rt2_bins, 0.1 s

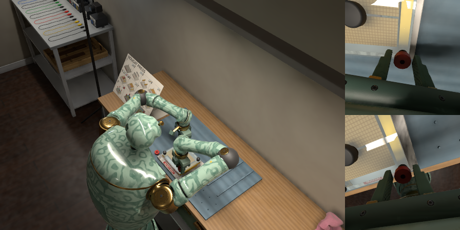R 322 -36 955, 0 0 -100, -12 -99 0, 39. L 448 109 954, 1 0 -100, 14 99 0, 39. Base. Camera -317 -775 2354, 43 55 -71, 80 -59 2

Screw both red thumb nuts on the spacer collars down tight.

0 128 128 128 128 128 172 165 128 128 128 128 128 167 165 128 128 128
